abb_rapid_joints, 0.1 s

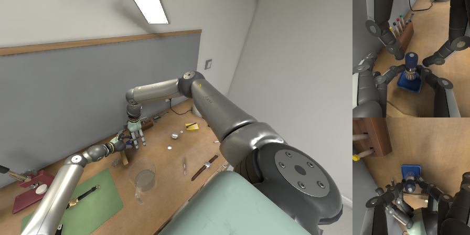R joints 96 25 -116 72 -53 13 -42, 678 -145 78, 16 21 -96, -98 -4 -17, 35, tips 0 -27 145, 23 102 129, 0 25 147, -23 101 131. L joints 43 7 -42 61 -45 -13 101, 683 -129 46, 35 -77 -53, -93 -26 -24, 20, tips 0 19 144, 23 -78 145, 0 -18 146, -23 -78 145. Torso joints 836. Base. Head -39 41. Camera 122 -54 670, 58 -47 -66, -63 -78 0
T_ROB_R: MoveAbsJ [95.8,25.4,-115.9,72.1,-53.2,12.9,-41.9], vmax, fine, tool0;
T_ROB_R: g_MoveTo 34.6;
T_ROB_R: Set_thumb [0.0,-26.8,144.9];
T_ROB_R: Set_index [23.0,102.2,129.3];
T_ROB_R: Set_middle [0.0,25.5,146.5];
T_ROB_R: Set_ring [-23.0,100.7,130.9];
T_ROB_L: MoveAbsJ [43.4,6.7,-42.2,60.5,-45.2,-12.7,100.8], vmax, fine, tool0;
T_ROB_L: g_MoveTo 19.7;
T_ROB_L: Set_thumb [0.0,19.2,144.4];
T_ROB_L: Set_index [23.0,-78.1,144.7];
T_ROB_L: Set_middle [0.0,-18.2,146.1];
T_ROB_L: Set_ring [-23.0,-78.1,144.7];
Set_torso [835.5];
Set_base [0.0,0.0,0.0];
Set_head [-39.0,41.3];

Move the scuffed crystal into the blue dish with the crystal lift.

T_ROB_R: MoveAbsJ [95.6,25.4,-115.9,72.0,-53.1,12.8,-42.0], vmax, fine, tool0;
T_ROB_R: g_MoveTo 34.9;
T_ROB_R: Set_thumb [0.0,-27.8,144.8];
T_ROB_R: Set_ring [-23.0,102.8,128.8];
T_ROB_L: MoveAbsJ [43.2,6.7,-42.3,60.3,-45.0,-12.5,100.5], vmax, fine, tool0;
T_ROB_L: g_MoveTo 4.7;
T_ROB_L: Set_thumb [0.0,-4.1,134.1];
T_ROB_L: Set_index [23.0,-78.0,144.7];
T_ROB_L: Set_middle [0.0,19.8,124.1];
T_ROB_L: Set_ring [-23.0,-78.0,144.7];
